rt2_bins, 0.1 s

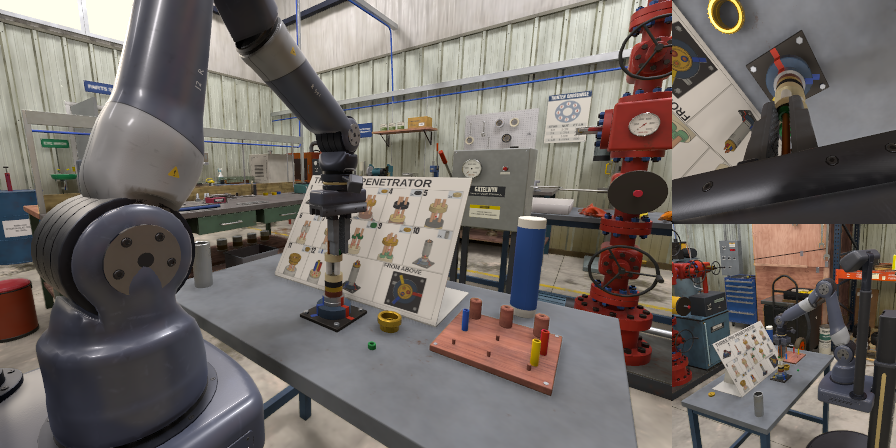R 448 23 155, 0 0 -100, -97 25 0, 13. Base. Camera -39 -364 319, 76 62 -18, 63 -78 -1

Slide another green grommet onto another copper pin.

0 128 128 128 128 128 128 201 128 128 128
